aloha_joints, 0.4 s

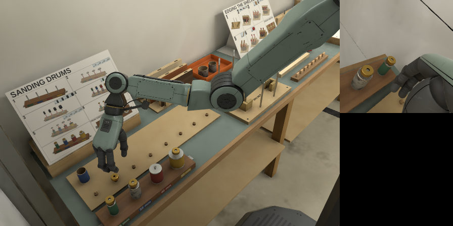R joints -39 35 67 35 -90 -69, 487 487 124, -1 0 -100, -38 93 0, 49, tips 20 22 148, 31 90 150, 8 90 150, -13 48 79. Torso joints 766. Base. Camera -126 736 815, 60 -49 -63, -68 -72 -9
[-0.678, 0.616, 1.162, 0.617, -1.573, -1.210, 0.43, 0.020, 0.022, 0.148, 0.031, 0.090, 0.150, 0.008, 0.090, 0.150, -0.013, 0.048, 0.079, 0.766, 0.000, 0.000, 0.000]

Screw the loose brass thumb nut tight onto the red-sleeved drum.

[-0.681, 0.709, 0.847, 0.620, -1.360, -1.315, 0.43, 0.020, 0.022, 0.148, 0.031, 0.091, 0.150, 0.008, 0.090, 0.150, -0.013, 0.048, 0.080, 0.766, 0.000, 0.000, 0.000]
